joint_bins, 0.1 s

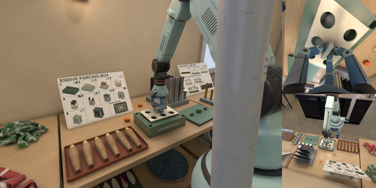R joints 9 26 117 2 29 -6, 408 -67 95, 0 0 -100, 100 -6 0, 6, tips 0 -17 146, 5 5 145, -6 5 144. Torso joints 274. Base. Camera -147 407 449, 80 -50 -34, -54 -84 0

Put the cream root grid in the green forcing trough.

128 129 128 128 127 127 10 128 128 128 128 128 128 128 128 128 128 128 128 128
